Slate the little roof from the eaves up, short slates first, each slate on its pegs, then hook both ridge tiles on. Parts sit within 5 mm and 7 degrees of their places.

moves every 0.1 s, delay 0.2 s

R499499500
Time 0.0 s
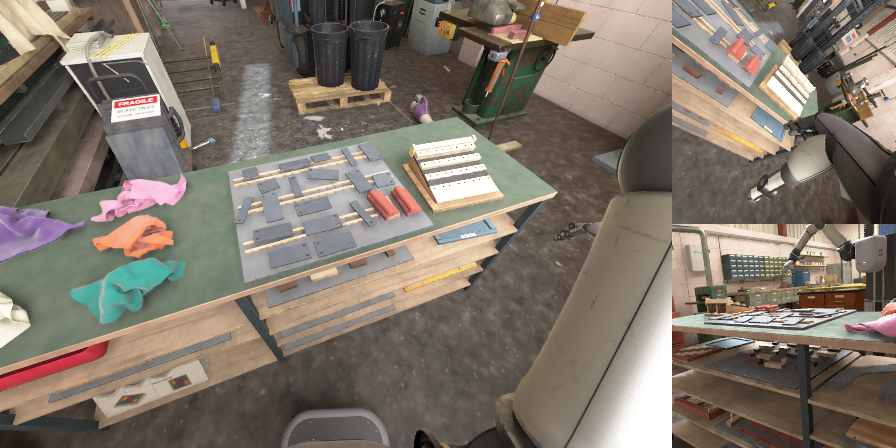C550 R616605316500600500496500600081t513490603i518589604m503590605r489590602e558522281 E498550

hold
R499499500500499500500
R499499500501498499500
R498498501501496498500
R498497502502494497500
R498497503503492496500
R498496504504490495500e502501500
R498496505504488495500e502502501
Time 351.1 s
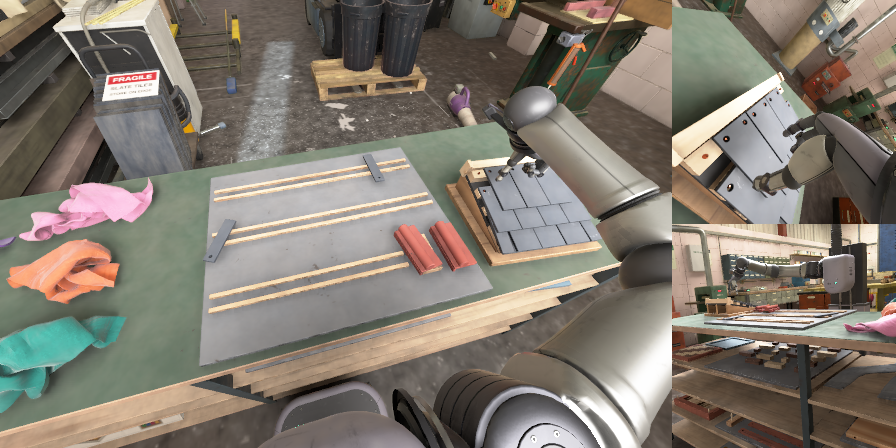C553 R603598360500600505599500515045t513500605i512578605m505536562r492534555e597567281 E486553

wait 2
R496499499500496500500t500508500i501492500
R491499498500492500500t500511500i501488500
R484499497500486499500t500511500i500488500
R477500496500480499500t500508500i500495500
R469501495500473500500t500501500i500497500
R461502494499468500500t500501500
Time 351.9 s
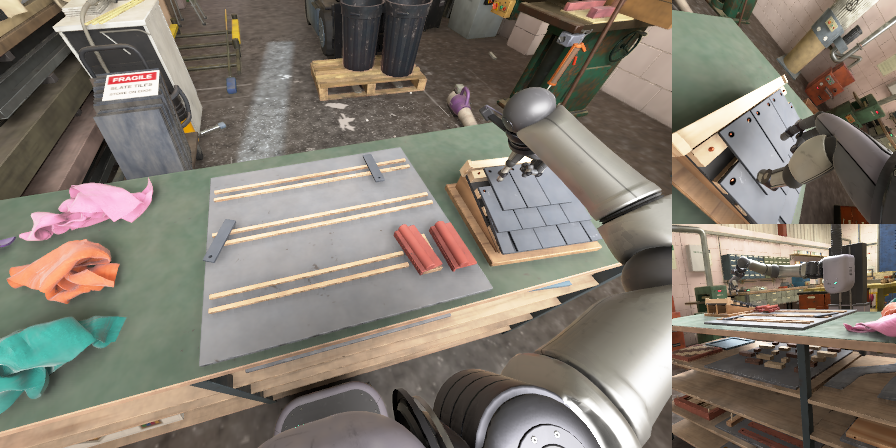C553 R601598360500600504597499523031t513509605i513568605m505536562r492534556e598567280 E486553

R453503493499464500500t500499500
R445504492499463500500t500505499i500493499r500500499
R439505491500463500500t500502500i499500500r499500500
R435506491500464500500t500506499i500496499r500500499
R432506490500464500500t499500500i500503500r500500501
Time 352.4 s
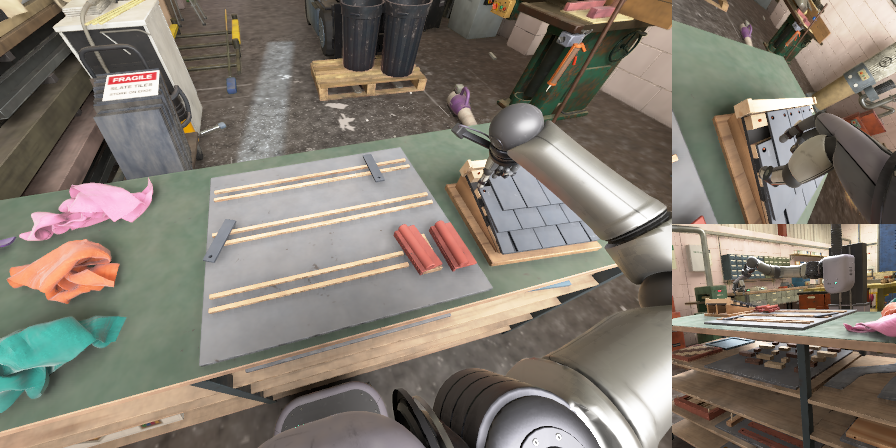C553 R582600357498600503574499567024t513513604i513562605m505536562r492534555e601569274 E486553

R429506490500465500500t500499500
R428507490500466500500
R427507490500468500500t500499500
R426507490500468500500e487498524
R425508490499469500500r500500499
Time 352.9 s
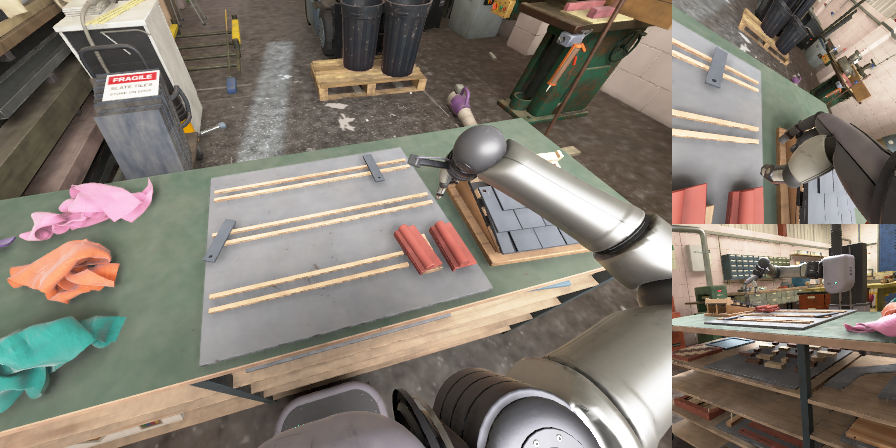C553 R557602354498600502537499593024t513514604i513564605m505536562r492534556e600569275 E486553

R424508490500469500500
R424508489500470500500
R424508489500470500500
R425508489500470500500
R425508490500470500500e465497535
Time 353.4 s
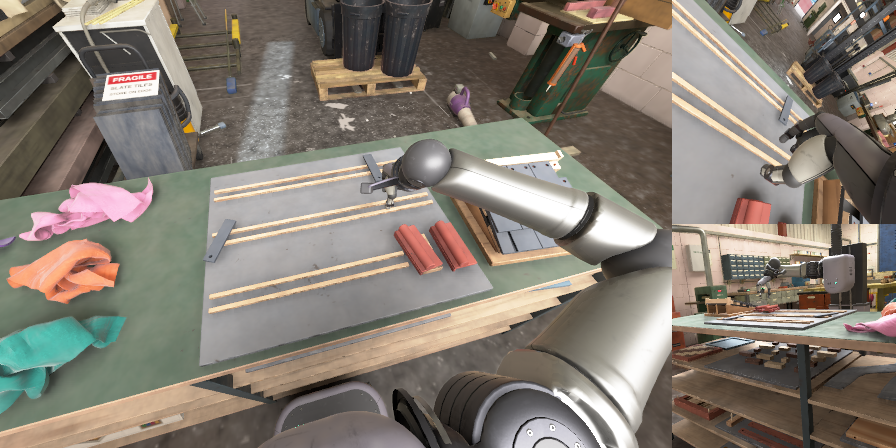C553 R526606350498600501492499600024t513514604i513564605m505536562r492534555e593567287 E486553

R425508489500470500500e463500534
R425508489500469500500e459501533
R425508489500469500500e456501531
R426508489501468500500e451501529
R427508490501468500500e450504526
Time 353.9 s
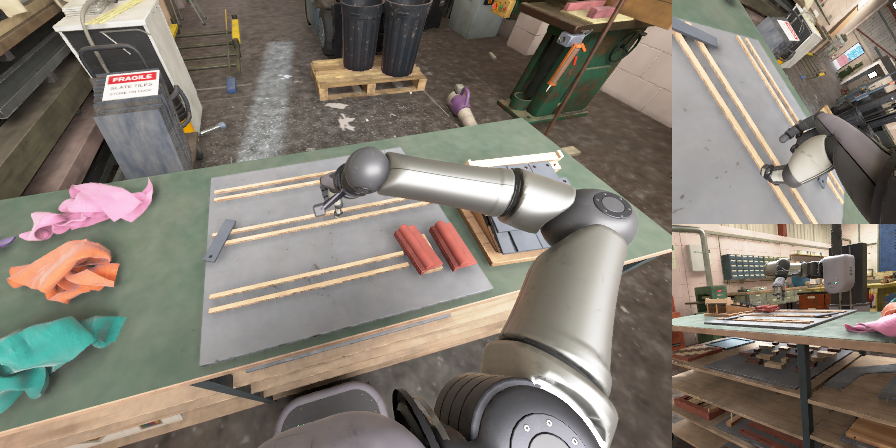C553 R495610346498600500451499587024t513514604i513564605m505536562r492534555e579565301 E486553

R428508490501467500500e447506523
R430508490500466500500e447508519
R432508490501465501500e443511516
R435508490501464501500e442514512
R439508491501462501500e442517508
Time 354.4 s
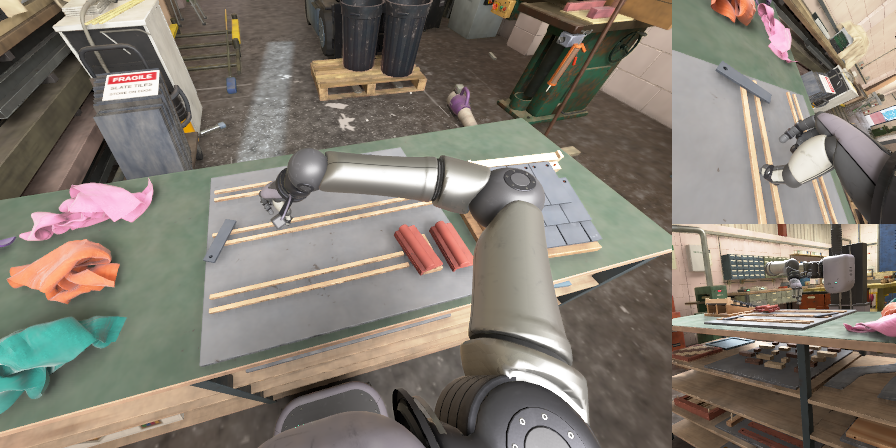C553 R465613342500600499416500555024t513514604i513564605m505536562r492534555e558567312 E486553

R444507491501461500500e441518503
R451507492501464500500e442517499
R459507494501468501500e448517495
R469507495501476501500
R478507496501483501500
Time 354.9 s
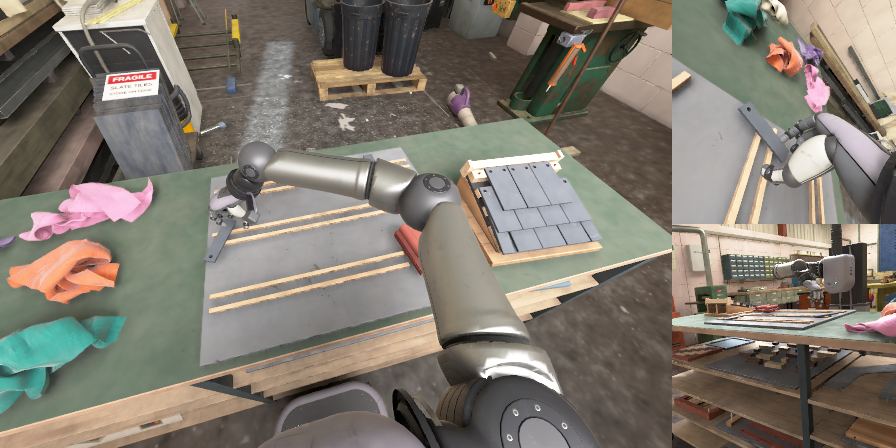C553 R440617338500600499400500505024t513514604i513564605m505536562r492534555e533573315 E486553

R487504497501490500500
hold
hold
hold
hold
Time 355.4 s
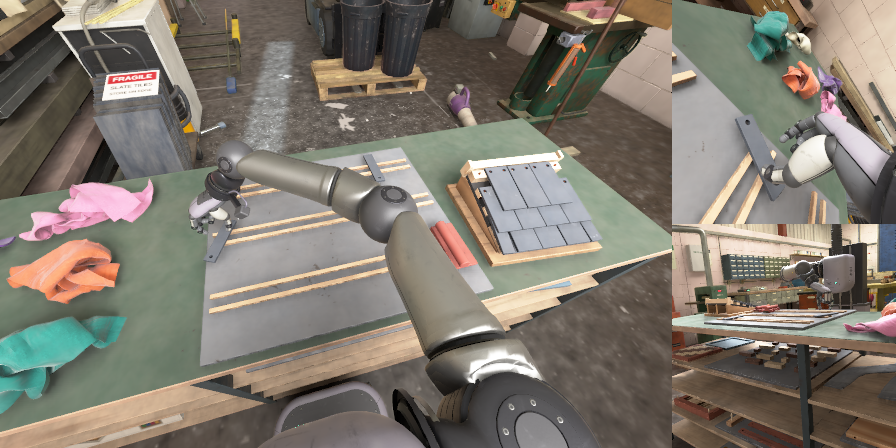C553 R431619337499600500402499480024t513514604i513564605m505536562r492534555e520577313 E486553

hold
R502504499500501500500
R504508498500502501500
R504511498
R503511498500502500500
R501511498
R500511499
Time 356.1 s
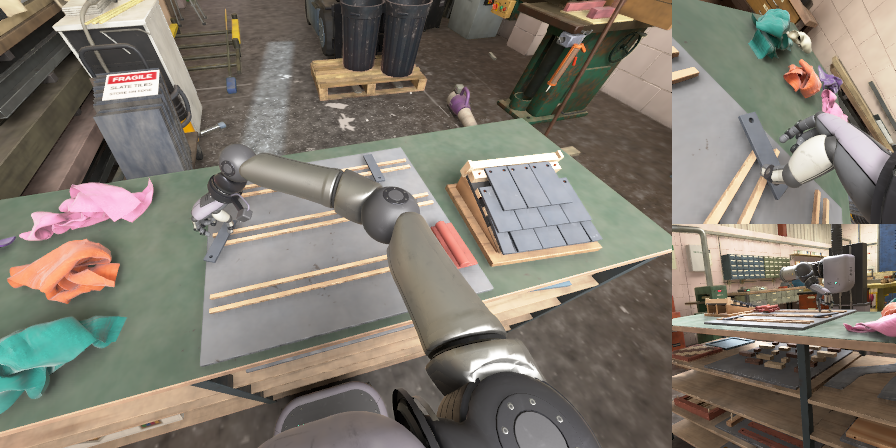C553 R432621337499600500402499481024t513514604i513564605m505536562r492534555e522578314 E486553

R499509499
R499506499
R500503499
hold
hold
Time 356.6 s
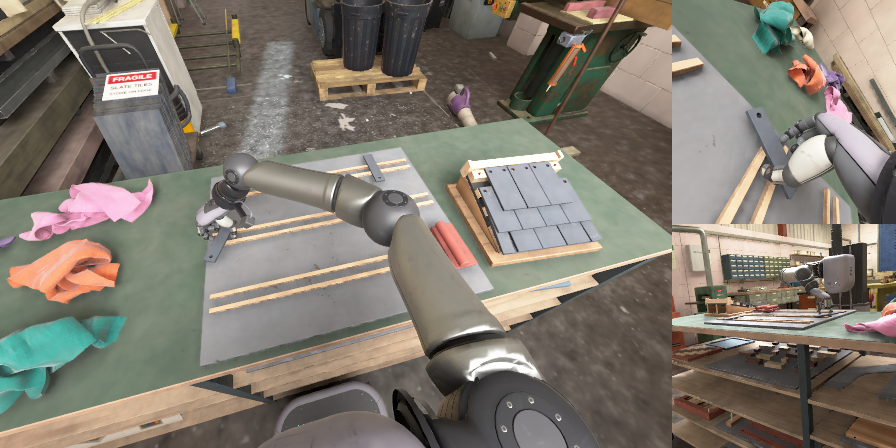C553 R432626337499600500402499482024t513514604i513564605m505536562r492534555e522579313 E486553

hold
Rt500504500i500497500
Rt500505500i500496500
hold
Rt500504500i500496500
Rt500504500i500496500
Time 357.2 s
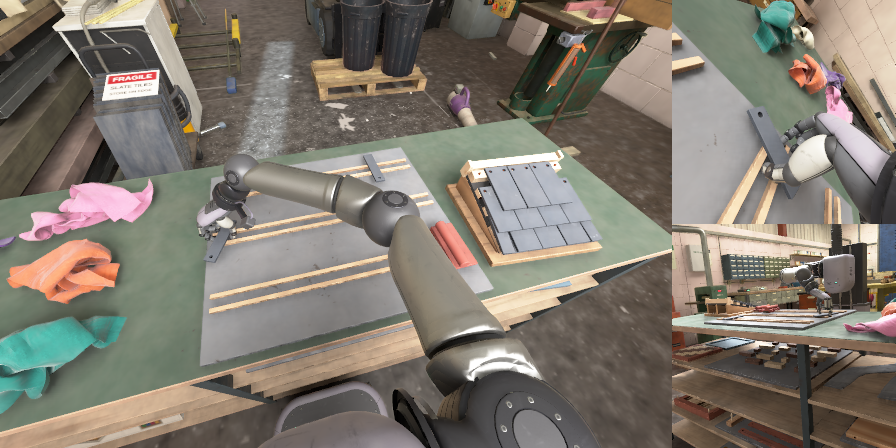C553 R432626337499600500402499482020t513517604i513562605m505536562r492534555e522580313 E486553

Ri500496500
Rt500502500i500498500
Rt500509498i501491498m500500499r500500499
Rt501517495i502484495m500500497r500500497
Rt502519494i503482494
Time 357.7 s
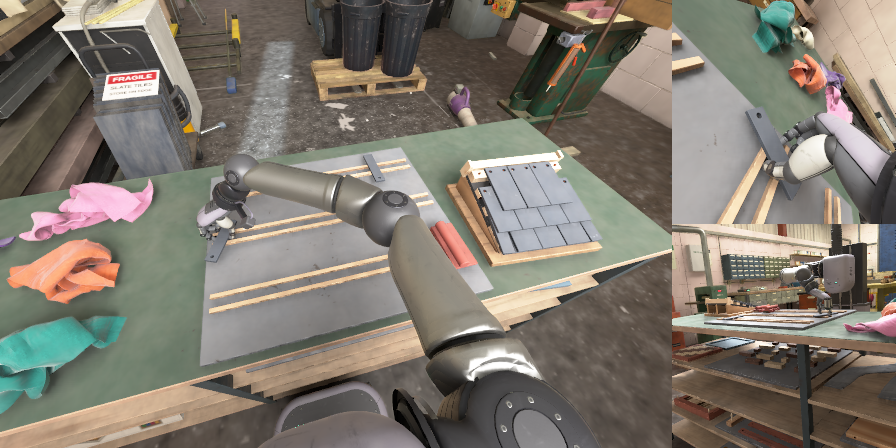C553 R432626337499600500402499482016t513519605i512560605m505536562r492534555e522580313 E486553

Rt502519494i503481494m500500497
Rm500500497r500500498
Rr500500498
Rm500500497r500500498
hold
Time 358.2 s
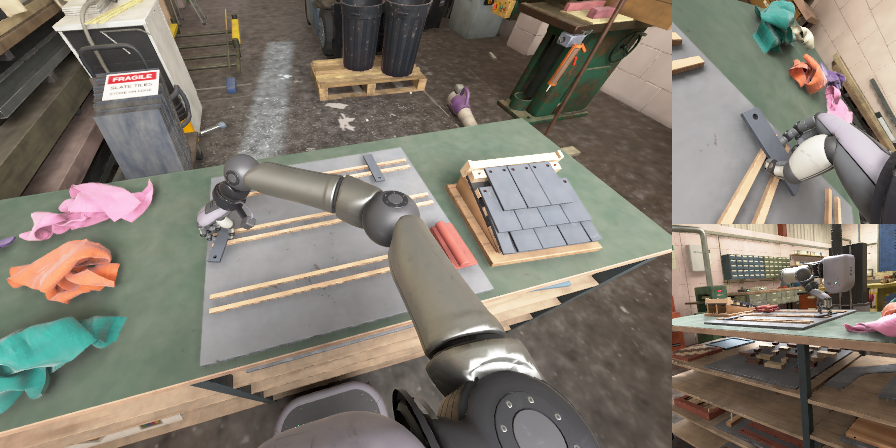C553 R432626337499600500402499482013t512522604i513558605m506536558r492534552e522580313 E486553

R500496499m500500497r500500498
R502493499
R508488500500503500500
R515485501500507500500t503518495m500501499r500501498
R525483502500513500500e535491505
R533482503500519500500
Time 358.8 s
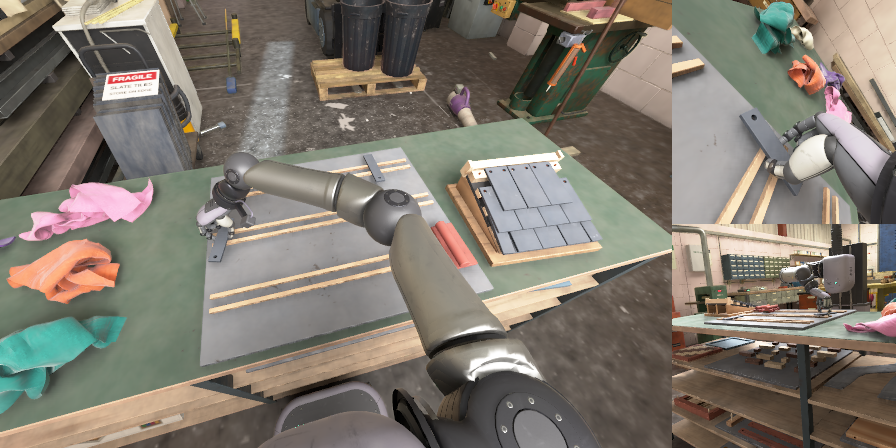C553 R433625337499600500402499483013t512522604i513558605m506536554r492534549e523579314 E486553

R540482504500526500500
R546482504500530500500i502482495r500501499
R552483504500533500500e558477495
R558483504500535500500e558482491
R562483505499535501500
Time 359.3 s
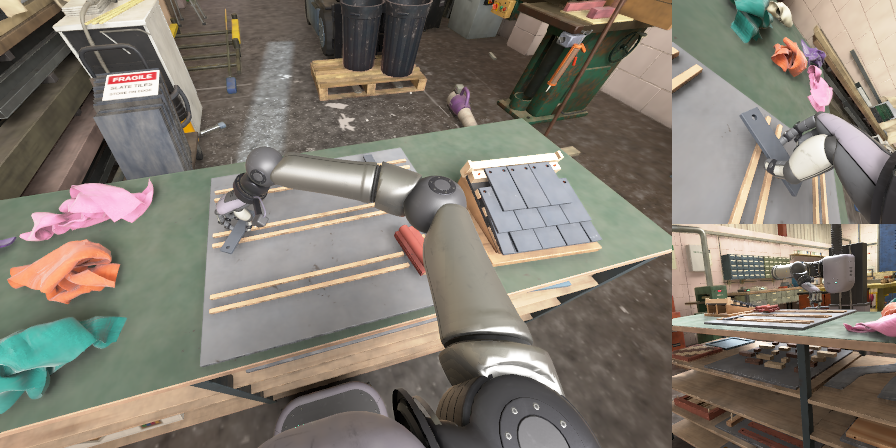C553 R446618339499600500401499511013t513521604i513558605m506537553r492535547e540573315 E486553

R565482506499535501500
R567484506499534500500
R568484507500533500500e551491475
R570484507500532499500e549496472
R571484507500531499500
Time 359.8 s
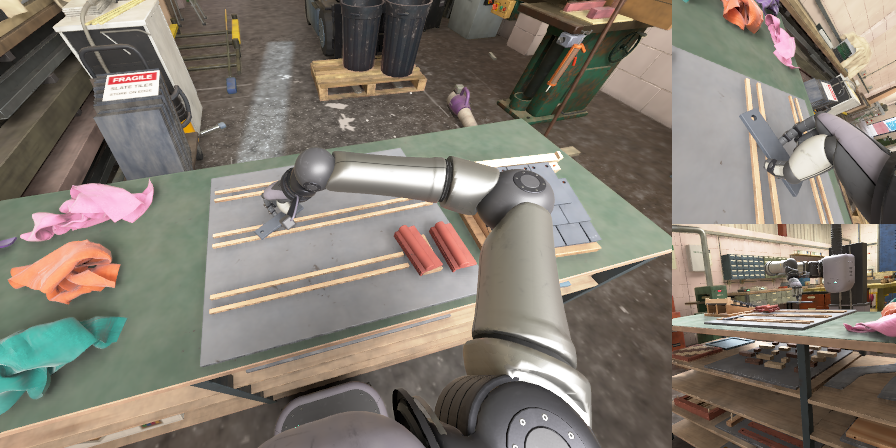C553 R475611342499600501421499561013t513522604i513558605m506537553r492536546e569565307 E486553

R571484507500530500500
R571485507499530500500
R571486507499530500500
R572486507499530499500
R572487508500530499500
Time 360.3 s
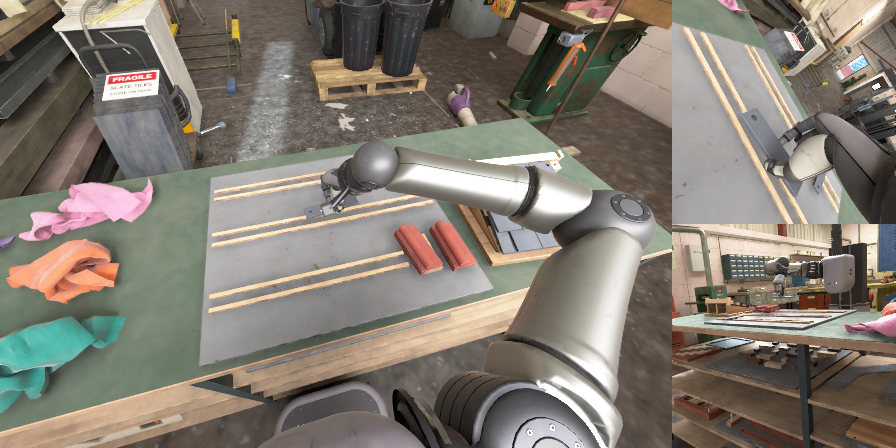C553 R502605345499600501451498587013t513522604i513558605m506537553r492536546e584564296 E486553

R572487508500530499500t504519494
R571488508500530499500
R571488508500530499500
R570489508500531499500
R570489508500532500500
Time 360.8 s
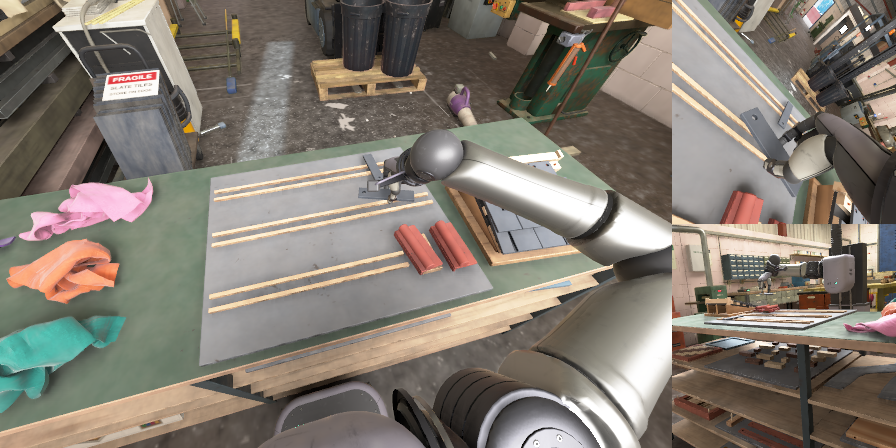C553 R532600348499600501493499600013t514521604i513558605m506537553r492536546e596566282 E486553

R568491508500533500500
R567492508500534500500
R564494508500535499500
R561496508500537499500
R556499508500538499500
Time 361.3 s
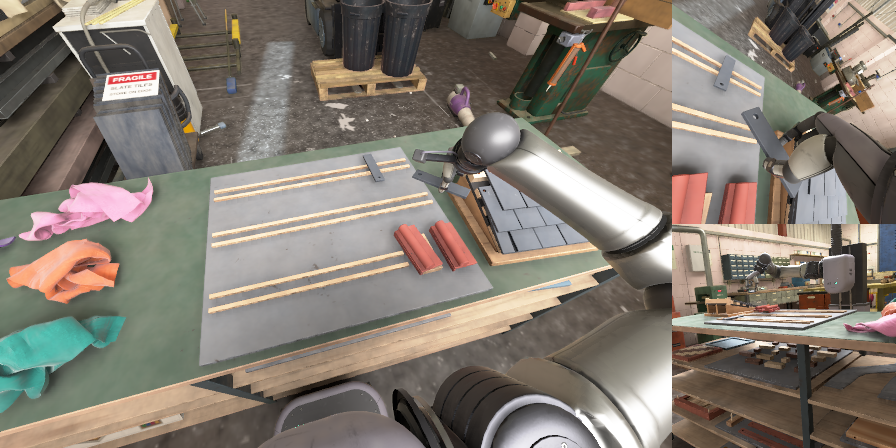C553 R561596352499600501538499592013t514522604i513558605m506537553r492536546e601568273 E486553

R551502509500538499500t501518494
R544506509500535499500
R536511508500530499500
R525515507500522500500
R515516506500513500500
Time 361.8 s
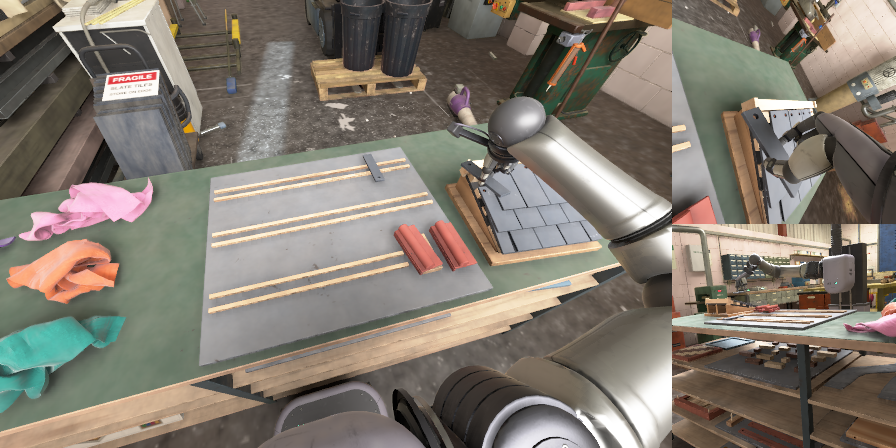C553 R585596356500600501580499560013t514522604i513558605m506537553r492536546e600568275 E486553

R507512504500506499500
hold
hold
hold
R499499499
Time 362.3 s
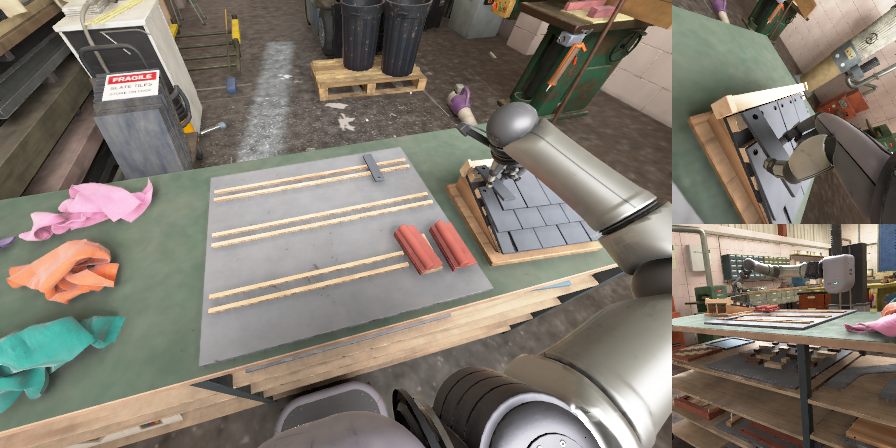C553 R592602358501600500591499543013t514522604i513558605m506537553r492536546e599567277 E486553

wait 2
R497500499506501500500
R496502498510502500500
R496505498510502500500
R497507499
R498508501
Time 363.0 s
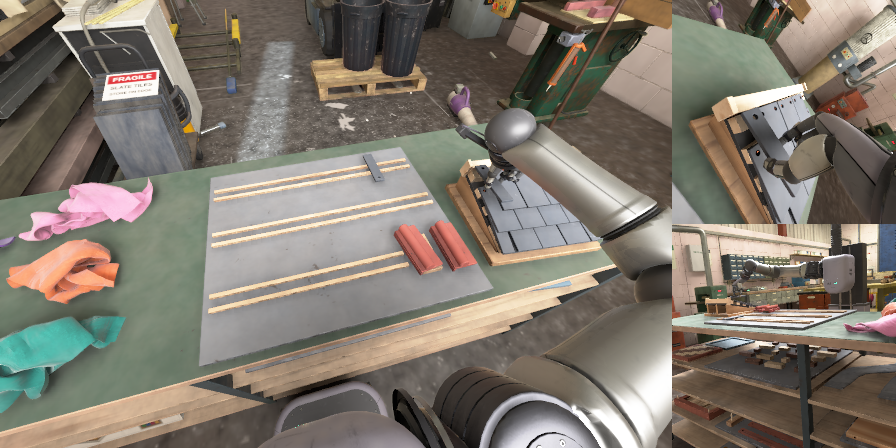C553 R592603358501600507591496541013t514522604i513558605m506537553r492536546e600568276 E486553

R498508502501500500500
R499506502
R500504501
R500502500
hold
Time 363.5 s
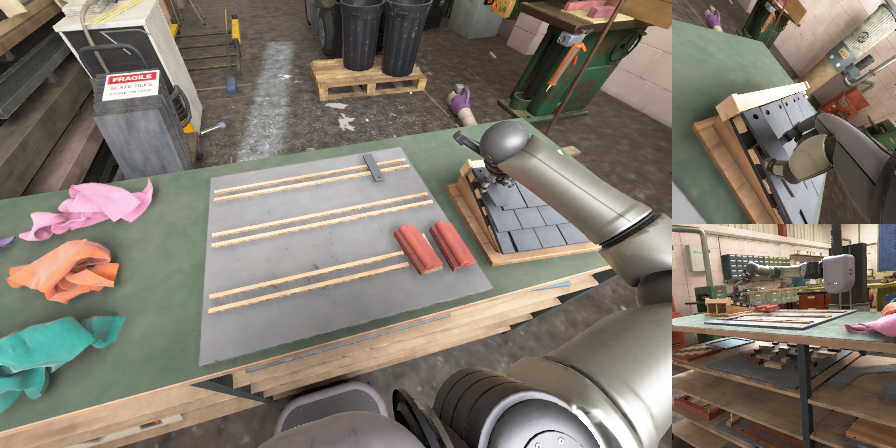C553 R591606359501599511591495540013t514522604i513558605m506537553r492536546e600569275 E486553

hold
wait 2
R500500500496500500500
R500500501493500499500
R500500500493500499500
R500500499
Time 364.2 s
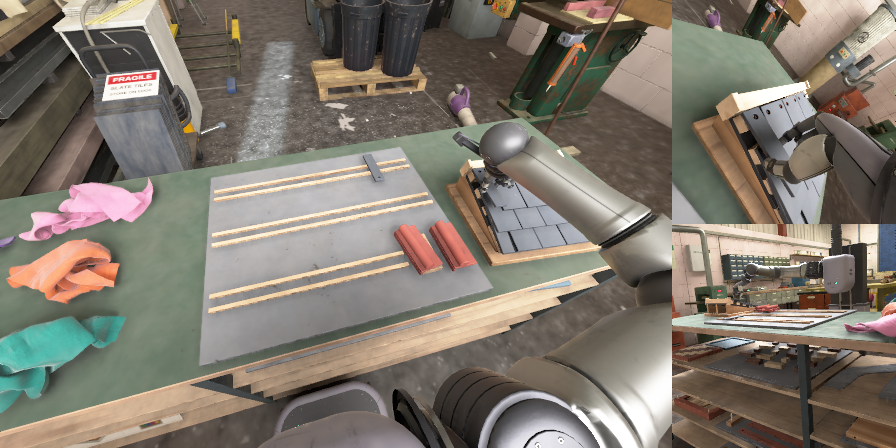C553 R592607359501599510591495541013t514522604i513558605m506537553r492536546e600569275 E486553

R500501497
Rt500518495
hold
hold
R500500498t501509498i501490498
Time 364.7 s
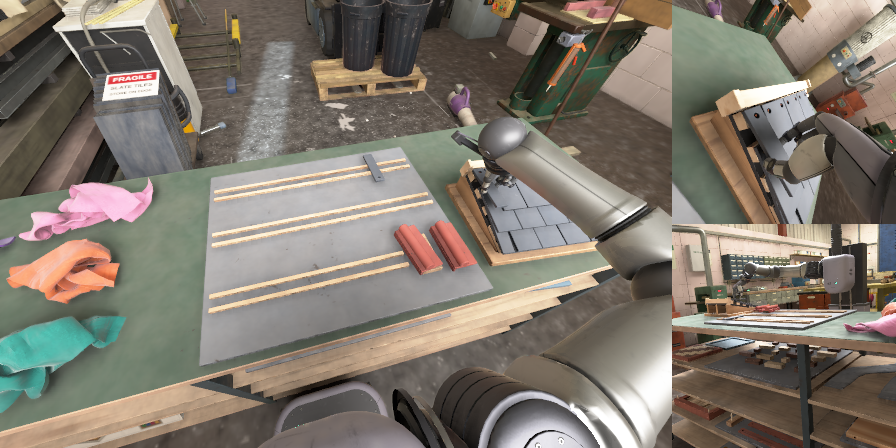C553 R592607358502600504591496541013t514522604i513558605m506537553r492536546e600568277 E486553

Rt501500500i500500501
R499499498t501499500i500502500
R499498499t501498500i500503500
R500496499t500498499i500504499
R500492498t500497500i500504500
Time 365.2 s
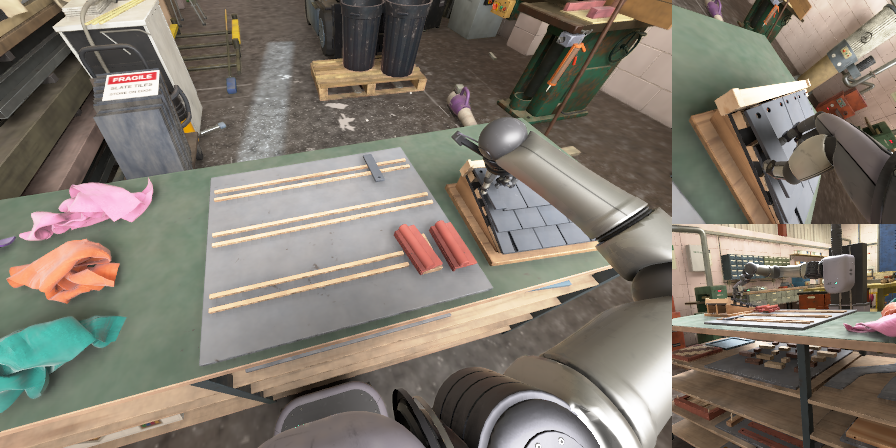C553 R592607358502600504591496541016t513519605i513558606m506537553r492536546e600568277 E486553

R498485497t500496500m500499503r500499503
R495479497m500499506r500498505
R487472501501501501500t499498500i499501500m500499506r500498507
R478469507503502501500m500500505
R465477517504504502500m500501504r500500504
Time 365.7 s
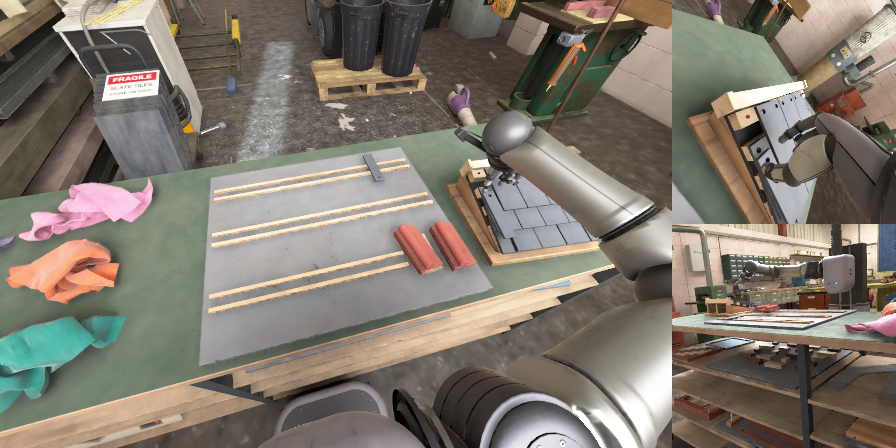C553 R592603357502600504591497541022t513516604i513563605m506536556r492535549e600568276 E486553

R455488526505505502500
R448501532505505503500
R446510535505504503500r500500501
R447515536504503502500e465496538
R448518536504503502500
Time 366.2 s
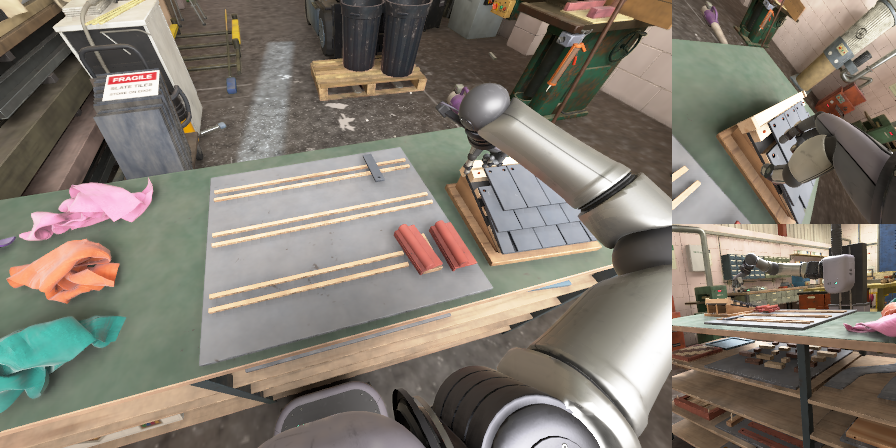C553 R578595365499600509593497536023t513515604i512564605m506537562r492534555e593562286 E486553

R449519536504503502500
R449521535505504502500
R449521535505504502500
R450523534505504502500
R450523534505503502500
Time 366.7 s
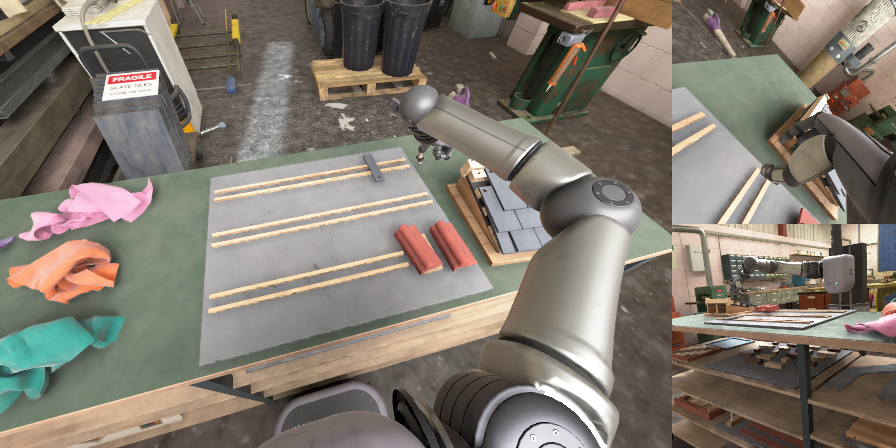C553 R557603380497599515595498531023t513515604i512564605m506537562r492534555e576561302 E486553

R452524533505503502500e442516523
R456523530506504501500e442518518
R462521526506504501500e445519513
R472517519505503501500e456517509
R481513512503502501500
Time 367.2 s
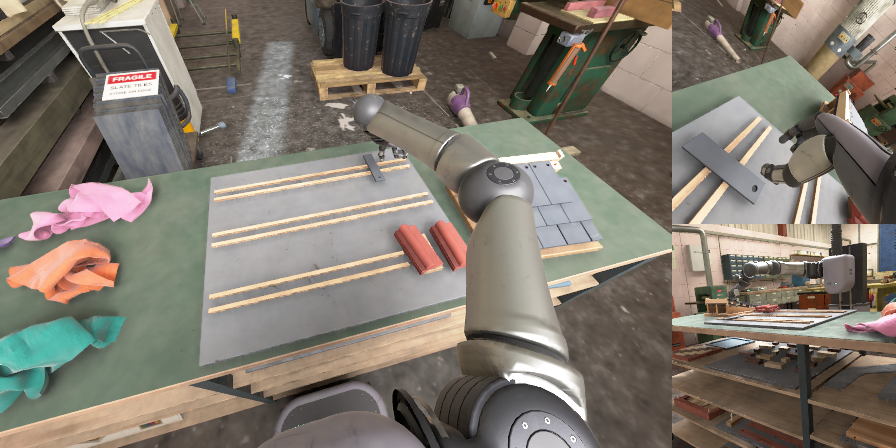C553 R537613395495598521597499526023t513515604i512564605m506537562r492534555e553566313 E486553

R490508506502501501500
hold
hold
hold
hold
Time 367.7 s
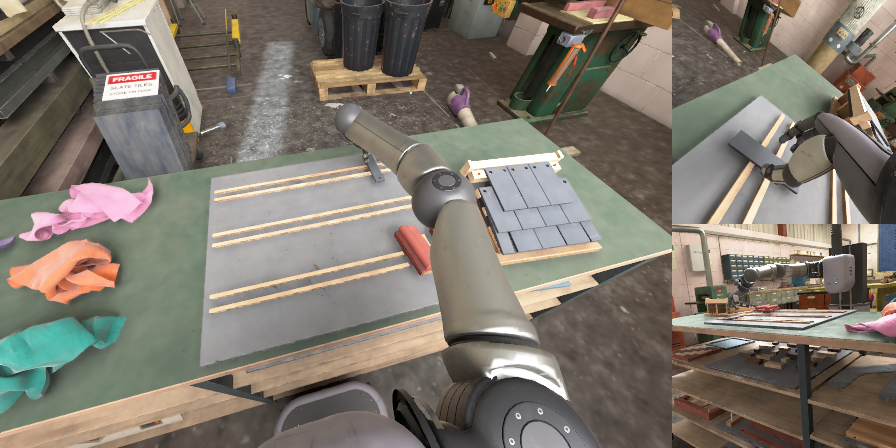C553 R529619401495597526597499523023t513515604i512564605m506537562r492534555e540571315 E486553

R499504498500499500500
R499508498500498499500
R499512498
R499512499
R499512499
R499511499
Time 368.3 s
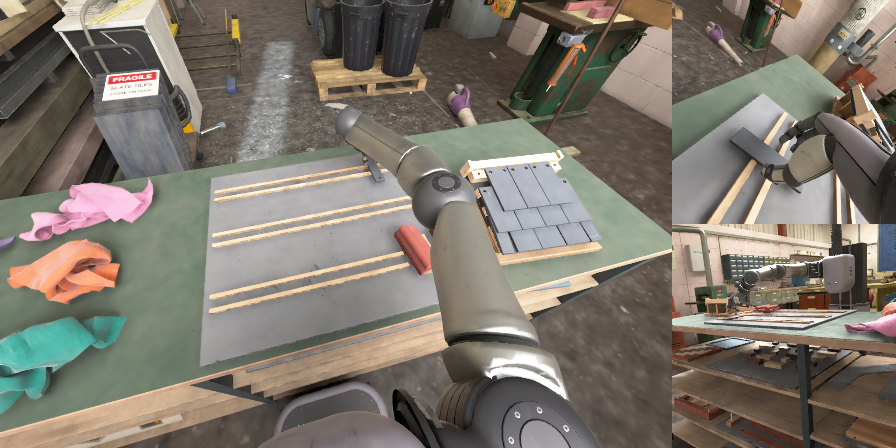C553 R529622401495597526597499524023t513515604i512564605m506537562r492534555e541572315 E486553

R499509499
R499506499
hold
hold
hold
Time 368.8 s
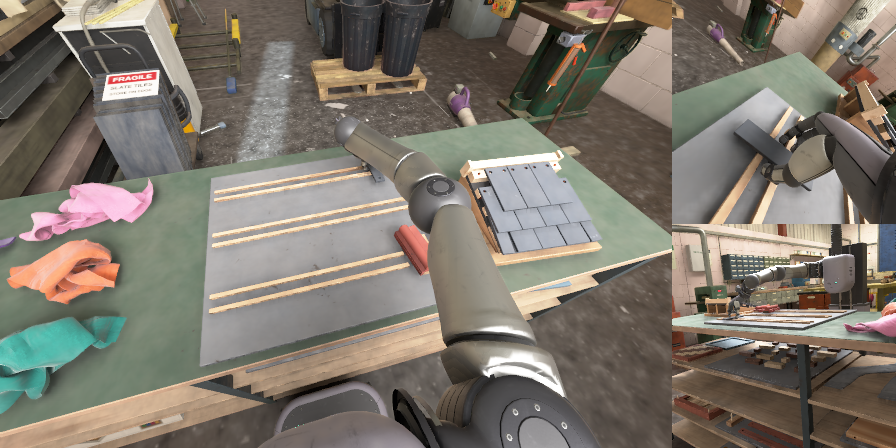C553 R528626401495597526597499524023t513515604i512564605m506537562r492534555e540574315 E486553

Rt500504500i500496500
Rt500505500i500495500
Ri500495500
Rt500504500i500495500
Rt500504500i500495500
Ri500497500
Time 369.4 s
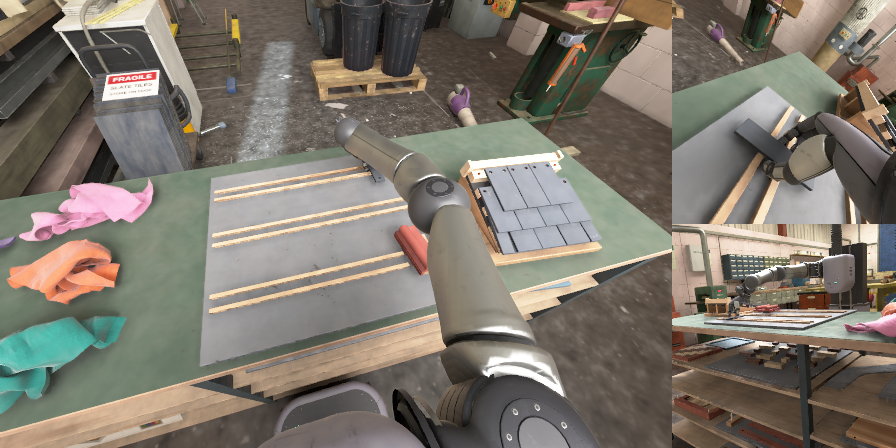C553 R528627401495597526597499524017t513519604i512559605m506537562r492534555e540575315 E486553

Ri501495499
Rt501511497i502488496m500500498r500500498
Rt502518495i503481494m500500497
Rt502520494i503481494r500500497
Rt502520494i503481494m500500497
Rr500500498
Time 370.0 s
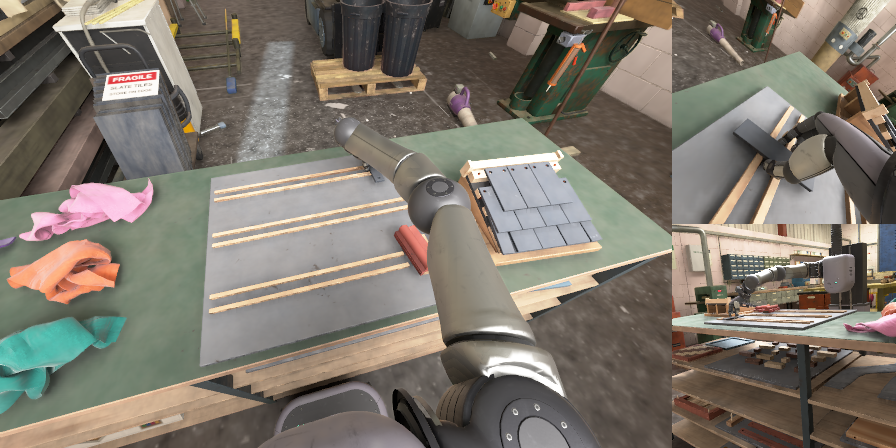C553 R528627401495597526597499524013t513521604i513556605m506537560r492534554e540575315 E486553

Rm500500497r500500498
Rr500500498
hold
R500495498m500500498r500500498
R500492498500499500500
